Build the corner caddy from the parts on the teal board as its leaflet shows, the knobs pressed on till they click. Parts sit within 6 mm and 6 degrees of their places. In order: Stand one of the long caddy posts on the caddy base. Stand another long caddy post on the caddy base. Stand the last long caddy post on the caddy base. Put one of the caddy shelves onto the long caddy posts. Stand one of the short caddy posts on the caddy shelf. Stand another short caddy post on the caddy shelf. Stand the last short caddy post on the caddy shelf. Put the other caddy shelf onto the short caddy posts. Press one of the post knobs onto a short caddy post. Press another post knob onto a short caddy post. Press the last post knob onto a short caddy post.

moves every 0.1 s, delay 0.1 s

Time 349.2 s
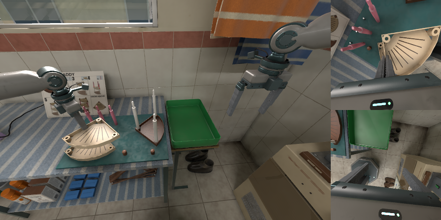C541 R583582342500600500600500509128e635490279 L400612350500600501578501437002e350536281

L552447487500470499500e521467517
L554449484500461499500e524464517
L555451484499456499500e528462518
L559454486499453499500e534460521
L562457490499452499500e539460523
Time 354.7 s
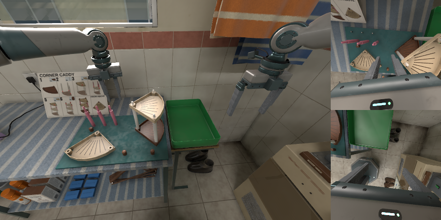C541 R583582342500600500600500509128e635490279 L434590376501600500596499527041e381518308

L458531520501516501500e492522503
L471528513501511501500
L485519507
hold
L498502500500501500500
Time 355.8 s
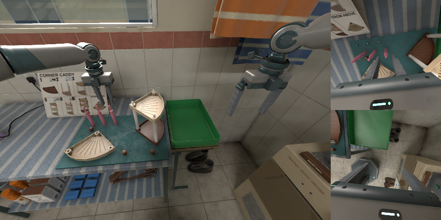C541 R583582342500600500600500509128e635490279 L420602383500600500600500509041e377527309

L500535499
L500542499
L500543499e502521507
L500538499
L500529499
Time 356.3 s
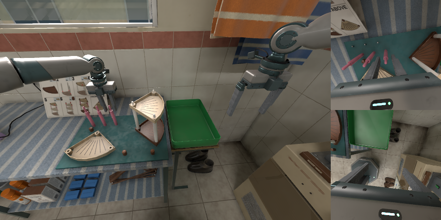C541 R583582342500600500600500509128e635490279 L420616383500600500600500509041e377534310

L500517499
L500508499
hold
L500500498500500500460
L499499499500500500460
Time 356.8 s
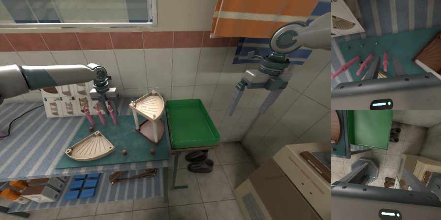C541 R583582342500600500600500509128e635490279 L420623383500600500600500509041e377538311

L499499499500500500479
hold
L500498499
L500490498
L501480498
L505467495
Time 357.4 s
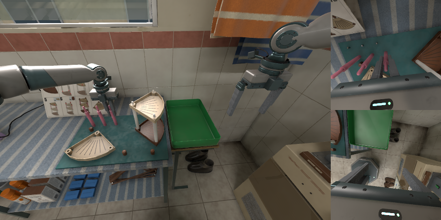C541 R583582342500600500600500509128e635490279 L420623383500600500600500509017e377537311

L511458492
L521453484e505473497
L530451477e506470496
L537452470e508468496
L540454466
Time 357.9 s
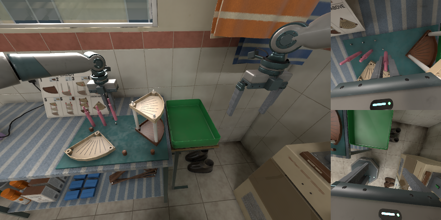C541 R583582342500600500600500509128e635490279 L425608379500600501600500509017e377529309

L541456464
L542457463
L543457463
L544458463
L545458465e522470500
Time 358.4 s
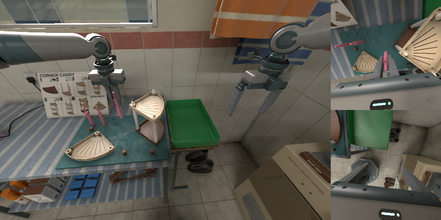C541 R583582342500600500600500509128e635490279 L442590366500600501600500509017e380517307

L547460467e526470501
L550461470e531471504
L553463473e535473506
L556465477e541474508
L558469481
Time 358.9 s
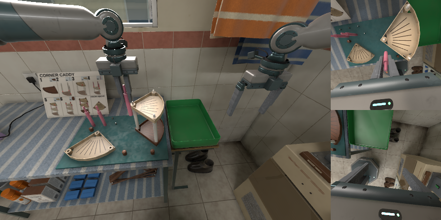C541 R583582342500600500600500509128e635490279 L461574354500600501600500509017e390505307

L558474485
L555479488
L543489492
L529497495
L514501497
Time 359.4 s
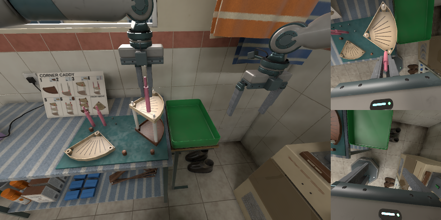C541 R583582342500600500600500509128e635490279 L484564348499600500600501509017e407497311

L505501498
hold
hold
hold
hold
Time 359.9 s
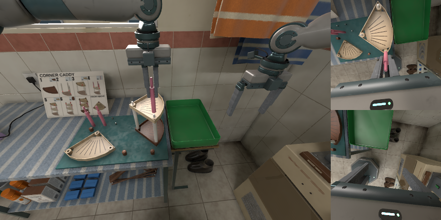C541 R582582342500600500600500509128e635490279 L488565348500600500600500509017e410497312

hold
L498500498
L497500498
hold
hold
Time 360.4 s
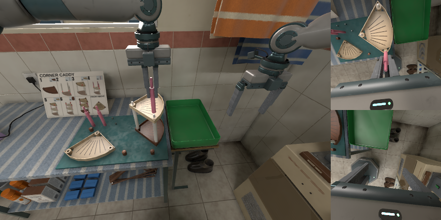C541 R583582342500600500600500509128e635490279 L487565347500600500600500509017e410497312

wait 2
L499504499
L499509498e502502502
L499513498
L499514499
L499516499
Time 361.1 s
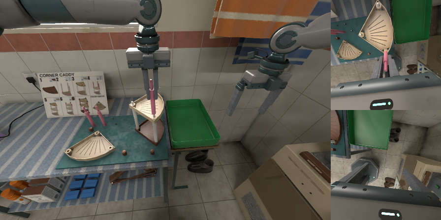C541 R583582342500600500600500509128e635490279 L487567347500600500600500509017e410497312

L498517499
L499512499
hold
L499502498
hold
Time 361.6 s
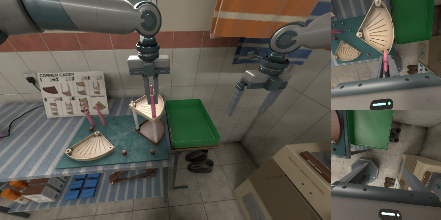C541 R583582342500600500600500509128e635490279 L487573347500600500600500509017e409500313

hold
hold
L499502499500500500525
hold
hold
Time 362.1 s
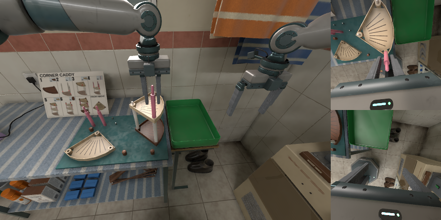C541 R583582342500600500600500509128e635490279 L487573348500600500600500509042e409500314

hold
L499494498
L499486498
L498480505
L496480517
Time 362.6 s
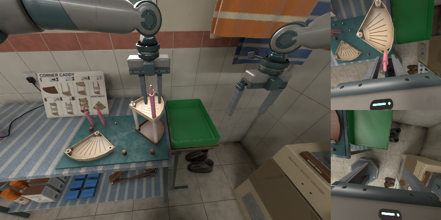C541 R583582342500600500600500509128e635490279 L487571347500600500600500509042e409499313

L489488530501500500500
L476500541502500501500e497510506
L461511544503500501500e485515504
L448518540504499501500e473518500
L439521532504499500500e462520496
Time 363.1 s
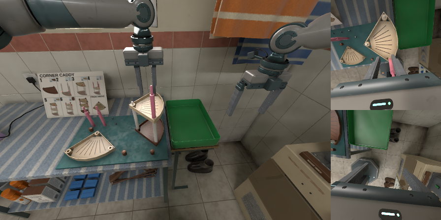C541 R582582342500600500600500509128e634490279 L480570361499600502600501509042e408501314

L434522525504500500500e457520492
L432522520505500500500
L432522517505500501500
L431521515505500501500
L430521514504500501500e457521483
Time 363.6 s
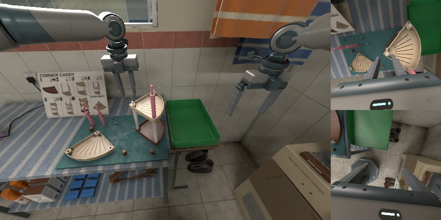C541 R583582342500600500600500509128e635490279 L454579371499600508600500509042e392509310

L430521514504500501500e459520481
L430521513505500501500e461519480
L430522513e463521480
L431522512504500500500e465522480
L432524513504500500500e469523482
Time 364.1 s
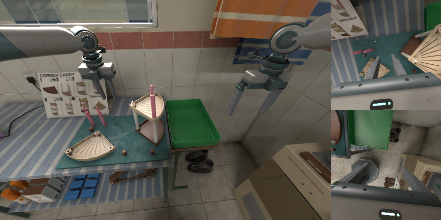C541 R583582342500600500600500509128e635490279 L426588377499599513600500509042e375517302

L434526513e473524484
L444528511503500501500e479523488
L459528508e486520493
L477522504
L489513501
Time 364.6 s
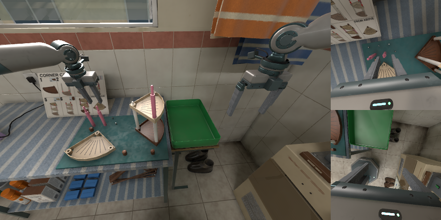C541 R583582342500600500600500509128e635490279 L404599381499599516600500509042e364526296

hold
hold
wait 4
L501499499
hold
hold
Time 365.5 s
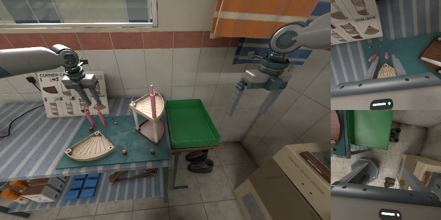C541 R583582342500600500600500509128e635490279 L402601382498599517600500509042e363527295

hold
L501506499
L501515499
L501528500
L501537500501499500500
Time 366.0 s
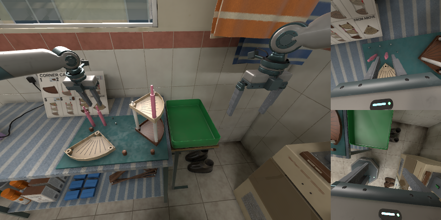C541 R583582342500600500600500509128e635490279 L402603382498599517600500509042e363528296

L501543500e500518506
L500544499
L500538499
L500530499
L500518499
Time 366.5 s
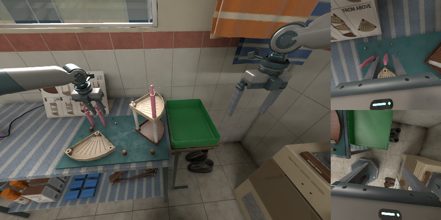C541 R583582342500600500600500509128e635490279 L403620382498598517600500510042e362535297

hold
L500502499
L500500499500500500460
L500499499500500500460
L500499499500500500475
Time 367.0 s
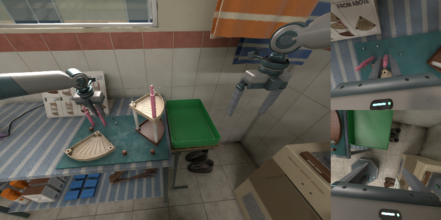C541 R583582342500600500600500509128e635490279 L403624382498598518600500510018e362538298

hold
L500498499
L500490499
L501480499
L507467500
L515458502e510480505
L529453505e518475511
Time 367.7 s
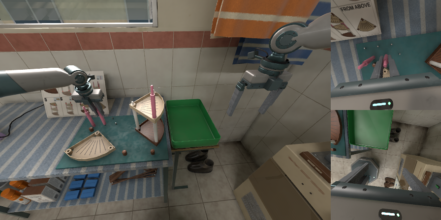C541 R583582342500600500600500509128e635490279 L403619382498598518600500510017e362536298

L541452508e526475518
L550454510e533475523
L555455512e537477525
L556457512e540477525
L557457512e542477524
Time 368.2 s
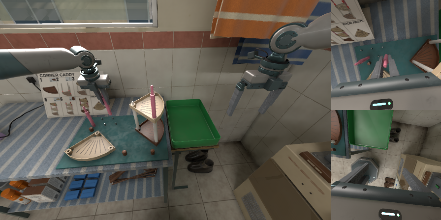C541 R583582342500600500600500509128e635490279 L418601386498598517600501510017e372526304

L557458512e545477523
L557458511e547478522
L558459512e549480521
L558460512e552482521
L559461513e556483520
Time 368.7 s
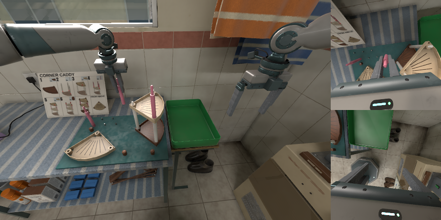C541 R583582342500600500600500509128e635490279 L441584391498598517600501510017e389516313

L559463512e558485518
L561465512501501499500e561487518
L561467512e563490516
L560471512e565492515
L556476511
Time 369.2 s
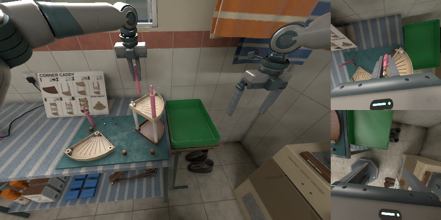C541 R583582342500600500600500509128e635490279 L465570397498599517600500509017e411509320

L544486509
L529496506
L514501503
hold
hold
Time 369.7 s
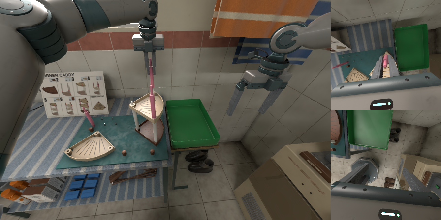C541 R582582342500600500600500509128e634490279 L482565401498598518600500509017e429509323

L500499498
hold
hold
L499504497499500500500
L498509496
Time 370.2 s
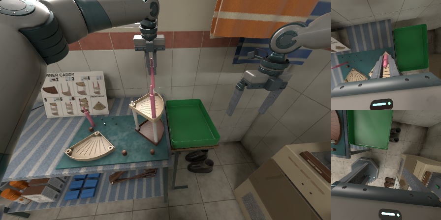C541 R582582342500600500600500509128e635490279 L483565401499598518600500509017e429509323

L498513496
L498514497
L499516498
L499517498
L499513499
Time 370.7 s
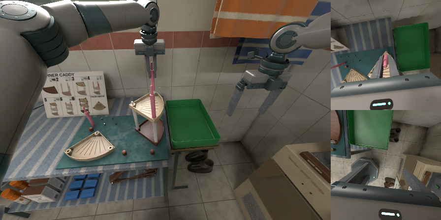C541 R582582342500600500600500509128e635490279 L482570400499599517600500509017e428511324

hold
hold
hold
hold
hold
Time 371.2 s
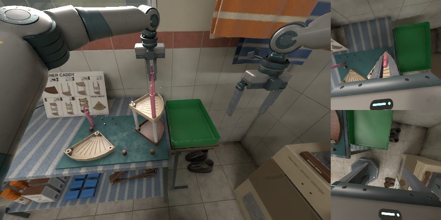C541 R582582342500600500600500509128e635490279 L482573400498598517600500509017e427513325

L499501498499500500525
hold
hold
hold
L499494498
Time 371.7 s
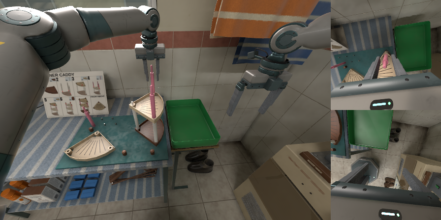C541 R582582342500600500600500509128e635490279 L482573400498599516600500509042e427513325

L499485498
L500480492e504489496
L501480480
L495488466
L482499455499500500500
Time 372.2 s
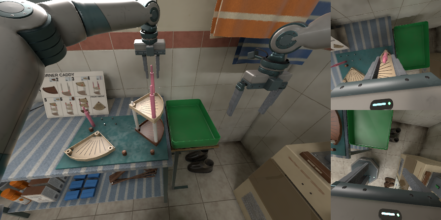C541 R582582342500600500600500509128e635490279 L483568397498599517600500509042e427510323

L466509453498500500500
L450517458496500499500e440500483
L439520467496500499500
L432521476495499499500
L430521483495500500500
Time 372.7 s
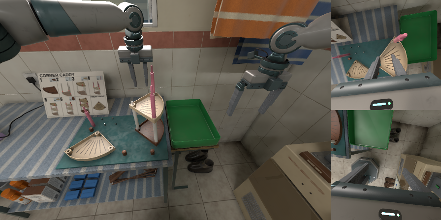C541 R582582342500600500600500509128e635490279 L467573382499599514600500509042e407507317

L429520488495500500500e449518483
L428519491496500500500e453517482
L427518493496500500500e456517481
L426518495496500500500e460519482
L426518497496500500500e464520483
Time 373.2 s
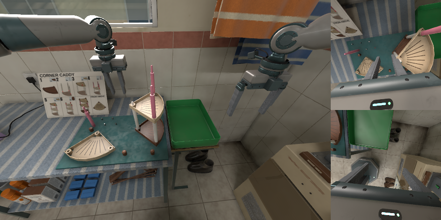C541 R583582342500600500600500509128e635490279 L439581378499600509600500509042e385513309

L427518499496500500500e467520483
L427519500496500500500e471520485
L428519501496500500500e474521486
L428520501e477520488
L430522502497499500500e480521489
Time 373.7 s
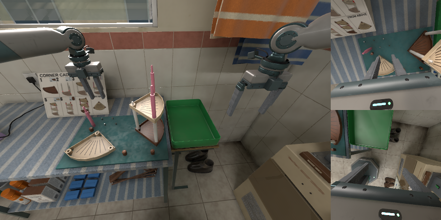C541 R583582342500600500600500509128e635490279 L410588378500600503600500509042e371521301

L432525502e483520492
L442527502498500501500
L458527501499500501500
L475523500
hold
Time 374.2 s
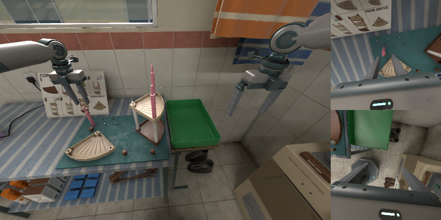C541 R583582342500600500600500509128e635490279 L387599379500600499600500509042e364529297

hold
hold
hold
L500506500
L500514500
